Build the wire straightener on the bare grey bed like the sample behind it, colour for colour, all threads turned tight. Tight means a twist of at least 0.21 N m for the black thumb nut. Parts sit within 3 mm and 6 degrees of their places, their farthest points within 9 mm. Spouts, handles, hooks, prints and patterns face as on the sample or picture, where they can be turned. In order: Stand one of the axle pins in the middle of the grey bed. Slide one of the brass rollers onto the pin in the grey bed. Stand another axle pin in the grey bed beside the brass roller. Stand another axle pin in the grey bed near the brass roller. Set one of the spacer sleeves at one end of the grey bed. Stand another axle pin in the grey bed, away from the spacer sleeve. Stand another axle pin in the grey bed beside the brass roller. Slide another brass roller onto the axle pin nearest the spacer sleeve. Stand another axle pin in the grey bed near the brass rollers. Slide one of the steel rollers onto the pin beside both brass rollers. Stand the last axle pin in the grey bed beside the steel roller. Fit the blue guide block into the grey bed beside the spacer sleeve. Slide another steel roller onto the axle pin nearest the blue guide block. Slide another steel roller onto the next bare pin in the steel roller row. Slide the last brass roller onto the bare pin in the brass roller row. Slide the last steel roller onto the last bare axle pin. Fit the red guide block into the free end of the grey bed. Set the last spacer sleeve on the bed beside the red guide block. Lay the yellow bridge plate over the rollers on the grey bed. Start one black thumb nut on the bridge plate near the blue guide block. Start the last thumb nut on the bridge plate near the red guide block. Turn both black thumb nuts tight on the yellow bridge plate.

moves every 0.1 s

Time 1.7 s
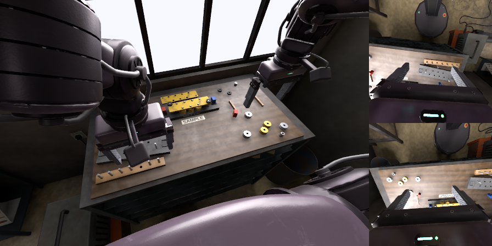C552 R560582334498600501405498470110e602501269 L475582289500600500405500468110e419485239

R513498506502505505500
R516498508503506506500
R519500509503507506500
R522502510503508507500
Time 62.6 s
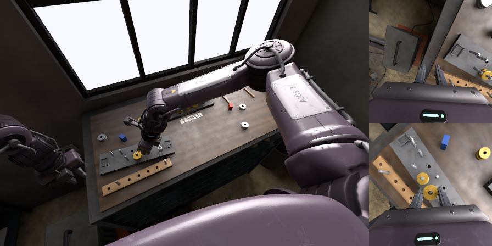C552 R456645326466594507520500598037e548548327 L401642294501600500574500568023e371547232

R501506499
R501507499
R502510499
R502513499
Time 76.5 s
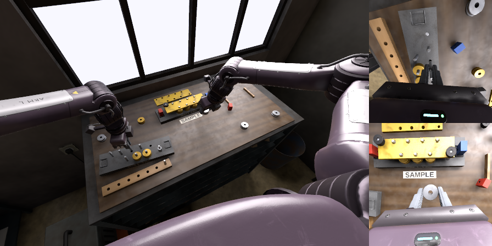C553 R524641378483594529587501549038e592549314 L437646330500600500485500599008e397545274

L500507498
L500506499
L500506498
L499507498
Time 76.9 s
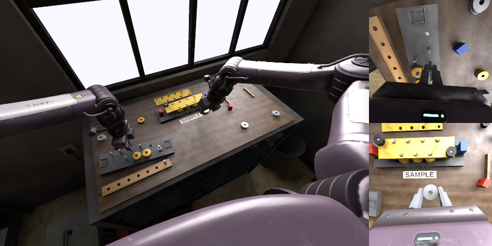C553 R524641378483594529587501549038e592549314 L437650330500600500486500599008e398547275

L499506499
L499504499
L500502498
hold
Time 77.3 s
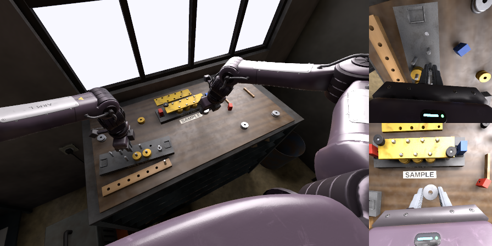C553 R524641378483594529587501549038e592549314 L437652330500600500486500599008e398548275

L500500498
hold
L499500498499500500511
hold
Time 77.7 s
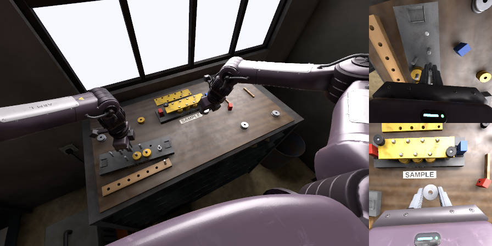C553 R524641378483594530587501549038e592549314 L437652330500600500486500599008e398549275

hold
hold
hold
hold
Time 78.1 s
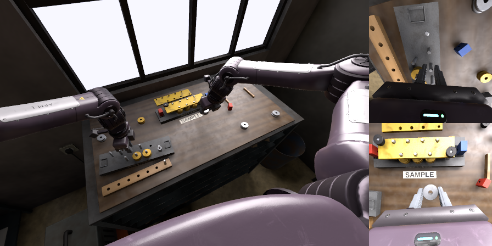C553 R524641378483594529587501549038e592549314 L437652329500600500486500599019e398549275

R498498497 L500498499
R489498493501500499500 L500491499
R478499487 L498483498500499499524
R467499480 L492481494500497499500
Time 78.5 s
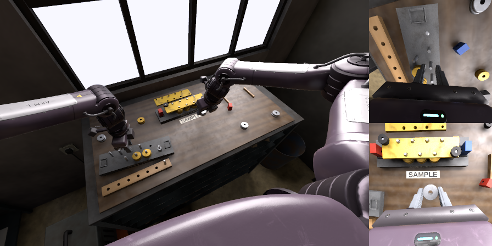C553 R519641375483594530587499549038e589549315 L436648329500600500485501599033e397547274

R459498475e475499514 L485484489500495500500
R455498473e470498515 L477489483500494500500e483491484
R455499473e467500515 L471492479500493500500
R455500473 L469495477500493500500
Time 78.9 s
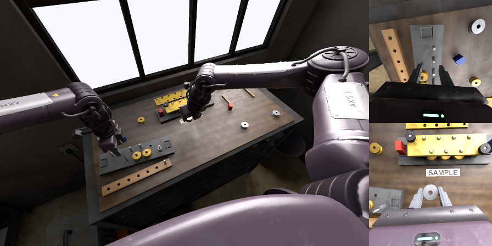C553 R501641364484594530587499549038e578549321 L428643323500600500476500597043e390543267

R456500473500501500500 L469498477500492500500
R457500473 L469499478500492500500
R456499474 L469499478500493500500
R456499474 L470499478500493500500
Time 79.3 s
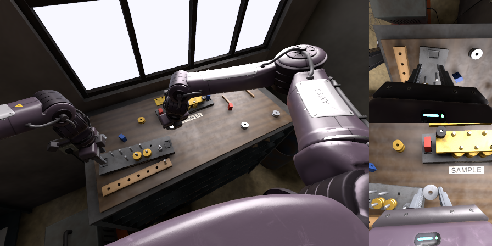C553 R481641353484594530587499549038e562551326 L414642314501600500465500594043e380543254

R456499473500500501500 L470499477500492500500
R458500474e455502501 L470499477500492500500e488499475
R458500474 L471499478500493500500
R459500475 L473499480500493501500
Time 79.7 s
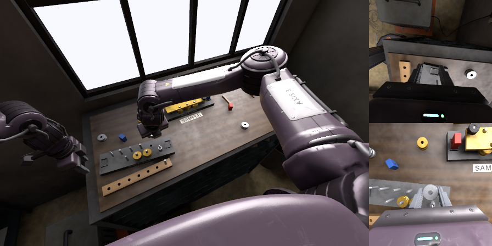C552 R461642342484594530587500548038e543552326 L400642305501600500454500589043e374543241

R462502476 L477499483499494501500
R472505482 L483499488499496500500
R483507489500501500500 L490499492500497500500
R494504496 L496498495
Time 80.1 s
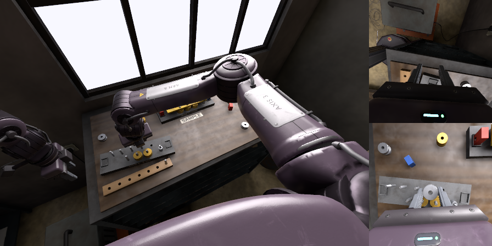C552 R448644334484594530588499548038e529555324 L392643299501600500448501585043e372544234

R500501498
hold
hold
L501500499
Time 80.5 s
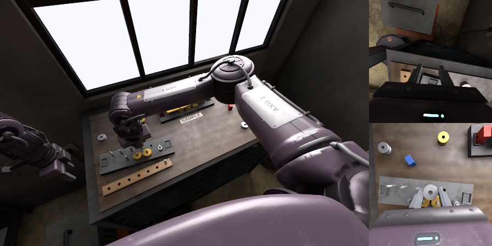C552 R447645334484594530588500548038e528555323 L391642299501600500448500585043e372544233

hold
R503499499 L502499499
R504499500 L503499499
hold
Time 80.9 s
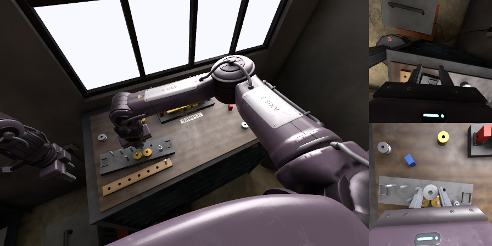C552 R448645334484594530588499548038e529555324 L392643299501600500448500585043e372544233

hold
hold
hold
R501502499
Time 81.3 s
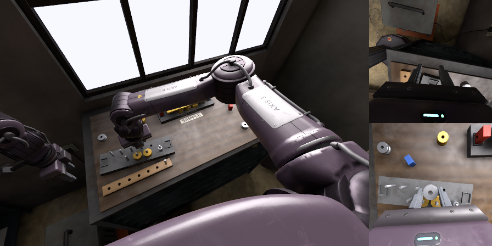C552 R448645334484594530588499548038e528555324 L392643299501600500448500585043e372544233

R501505500
R501506500500500501500
R501507499
R502510499
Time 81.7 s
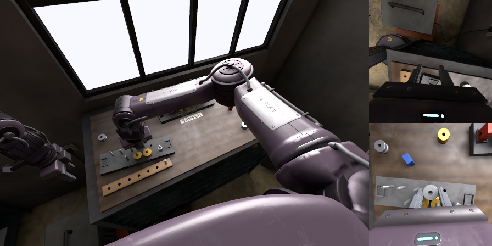C552 R448649334484594530588500548038e528557323 L392643299501600500448500585043e372544233

R501512499
R501513499
R502513499
R502510499
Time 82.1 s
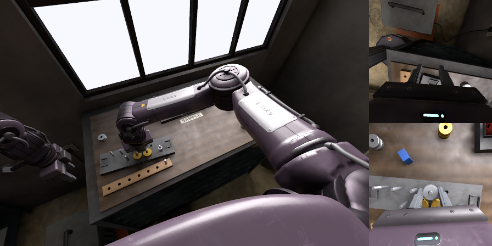C552 R448655334484594530588500548038e528560323 L392643299501600500448500585043e372544233

R502506499
hold
R501499499
hold
hold
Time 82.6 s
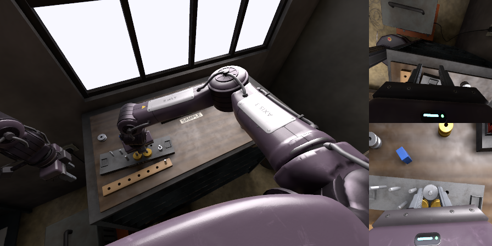C552 R448656334484594530588500548038e527562323 L392643299501600500448500585043e372544233

R501499500500500500510
R501499500500500500507
hold
hold
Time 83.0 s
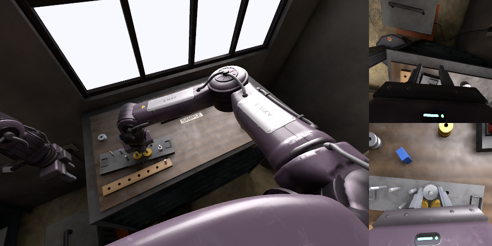C552 R448656334484594530588500548038e527561323 L392643299501600500448500585043e372544233

hold
hold
R502496499
R502490499
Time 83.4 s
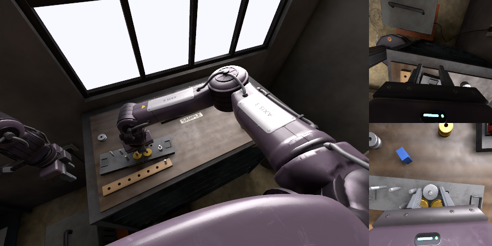C552 R448655334484594530588500548045e528561323 L392643299501600500448500585043e372544233

R501482499
R501475499
R505477497499501499479 L505499506500498500500
R513484493497503498500 L512499516500496500500
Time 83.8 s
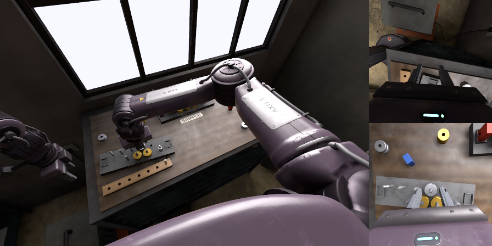C552 R449646334484594530588500547045e529557324 L393643300501600500446501584043e372544235

R521491488494504497500 L520500529500493501500
R528495485492505496500e511493503 L527501540500491501500e518500546
R531498483491506496500e511487503 L531502545500489500500e524500550
R532500481491506496500e512489503 L531503545500489500500
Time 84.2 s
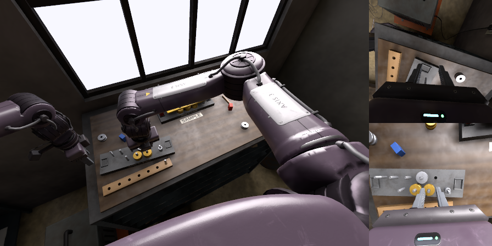C552 R459644328491598520592500540024e534553325 L403643316500600500436501576043e379544253

R531500480491506496500 L529502545500489500500
R531500480491506496500 L529502545501489500500
R529501481492506497500e515489502 L529505544501489500500
R526503484493505498500e512483501 L529508543500489500500
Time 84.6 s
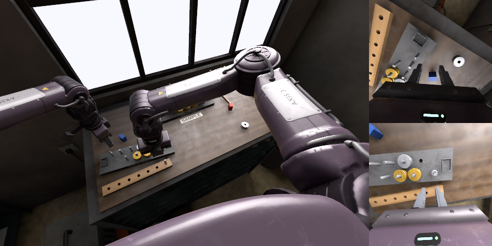C553 R472644319497600508595500532024e541550326 L415645336501600499424501564043e394548271

R520504488494504498500e507491500 L524511535500491500500
R513506492495503498500 L516514523501493501500
R506504495497502499500 L507512511
L502505503501499500500
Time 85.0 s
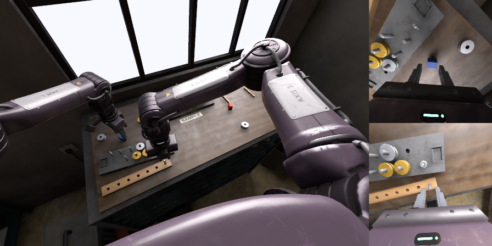C553 R478646315500600500596500527024e544548326 L423651348500600499417500556043e406553280

hold
R500499498
hold
hold
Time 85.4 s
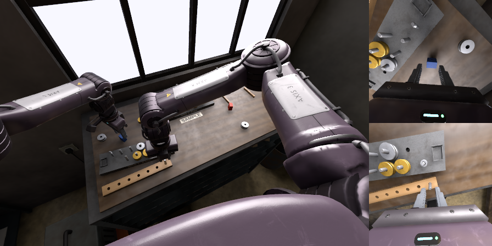C552 R478646315500600500596500527024e545548327 L423651348500600500417500556043e407553281

hold
R501500500
hold
hold
hold
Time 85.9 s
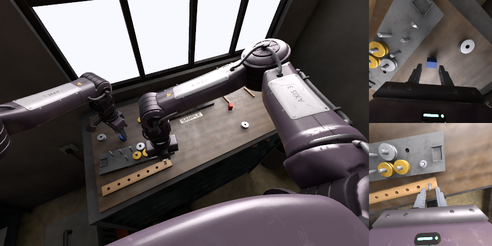C553 R478646315500600500596500527024e545548326 L423651348500600500417500556043e407553281

R500508499 L499510498
R499516498 L497520498
R499515498 L498518498
R500509499 L499509498
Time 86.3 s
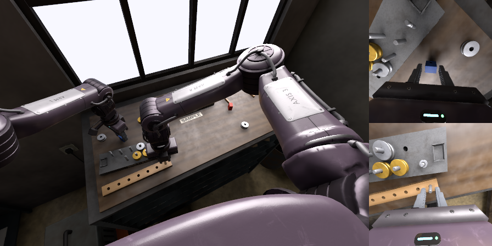C553 R478652315500600500596500527024e543551326 L422657348500600500417500556043e408557281

R501504499 L501503498
hold
hold
R501499499500500500476 L501499499500500500460
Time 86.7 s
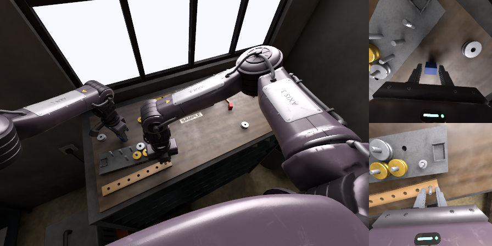C553 R478653315500600500596500527024e543552326 L422658348500600500417500556043e408558281

L500499499500500500460
L500499498500500500460
hold
L501499498500500500466
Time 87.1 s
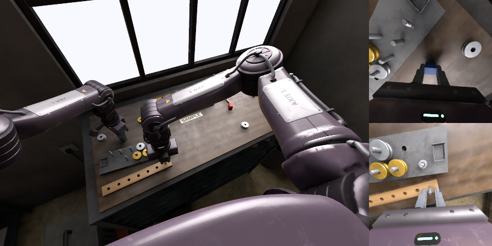C553 R478653315500600500596500527011e543552326 L422658348500600500417500556029e408558281

hold
R500499499 L501498498
R500496499 L501493498
R501491499 L499487499
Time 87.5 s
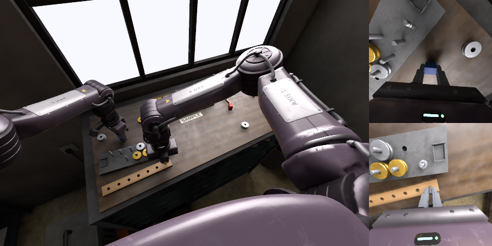C553 R478652315500600500596500527008e543551326 L422657348500600500417500556029e408557281

R501485499 L491485501500501500500
R500481500500501500500 L483483503500503500500
R493477507500504500500e496484499 L477480505500504500500
R485477516500508500500e487478497 L473477507500505500500
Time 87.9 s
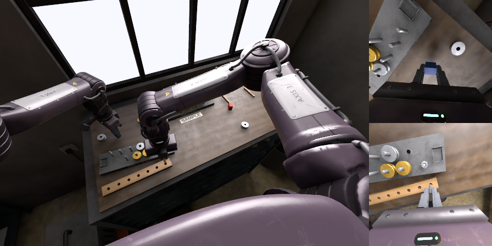C553 R476644317500600500597500524008e543547326 L415650350500600500419501559029e407554281

R477484525500510500500e479486496 L472476507501505500500
R471492532500511500500e472498495 L472476506501505501500
R470500534500512500500e469505494 L473479506500505501500
R473507531500511501500 L477483505500504500500
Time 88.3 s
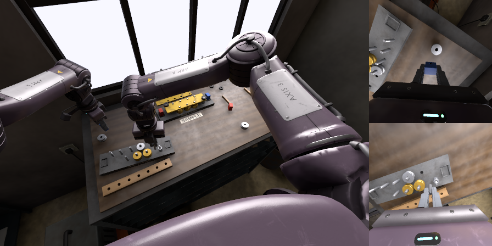C553 R465641330501600500600499507008e533544324 L402641354500600500424500565029e409550282

R482511521501508501500 L483489503500503500500
R491512511501506500500 L488494500500502501500
R497507504 L496497498500501501500
hold
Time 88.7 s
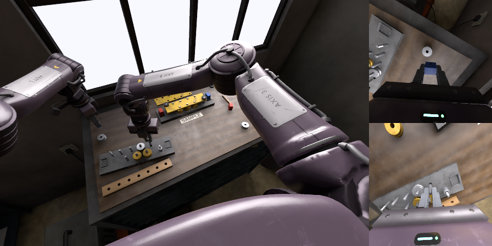C553 R459645337500600500600500498008e526547322 L396638356500600500427500568029e413550283

R502499499
hold
hold
hold
L502499495
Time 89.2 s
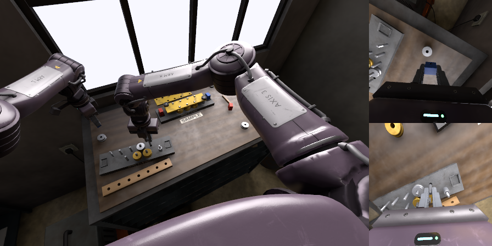C553 R459645337500600500600500498008e526547322 L396638356500600500426500568029e413551284

L503498493
hold
hold
hold
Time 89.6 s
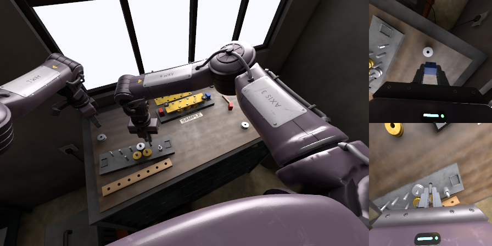C553 R459645337500600500600500498008e526547322 L396638355500600500426500568029e411550283

hold
R502503500
R502506500
R501507499
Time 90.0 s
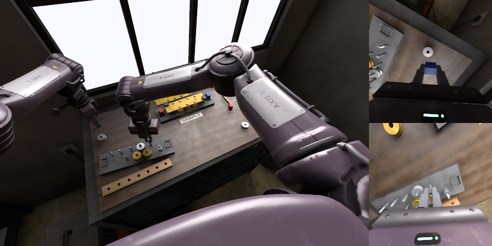C553 R459647337500600500600500498008e526548322 L396638355500600500426500568029e411550283

R501506498
R502507498500500501500
R502507499
R502506499
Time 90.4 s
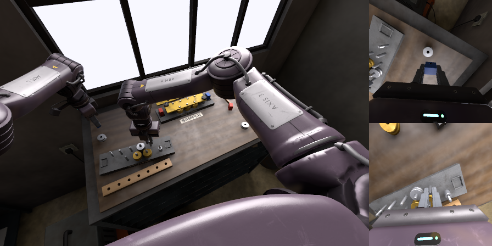C553 R459651337500600500600500498008e526550322 L396638355500600500426500568029e411550283

R501504499
R501502499
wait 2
R501500499500500500511
hold
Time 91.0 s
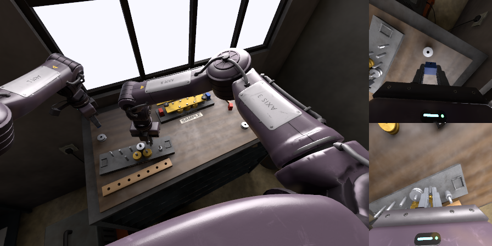C553 R459652337500600500600500498008e525551322 L396638355500600500426500568029e411550283

hold
hold
hold
hold
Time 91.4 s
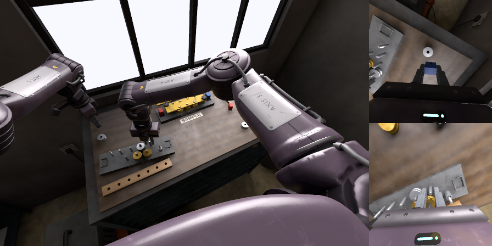C553 R459652337500600500600500498019e525551322 L396638355500600500426500568029e412550283

R502494499 L505498495500501500500
R502485499 L511498494500502500500
R510481501500502500534 L519498493500503500500
R525484505500504500500 L526499491500504500500
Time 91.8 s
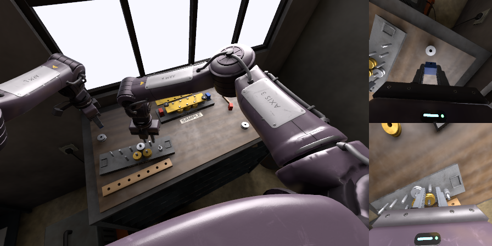C553 R459648337500600500600500498026e528548323 L399638354500600500428500569029e409548281

R538490508500505500500 L531499491500504500500
R548495511500506500500 L535499491500505500500e501494500
R552499513499507500500 L536500491500506500500
R552500513499507500500 L535501491500506500500
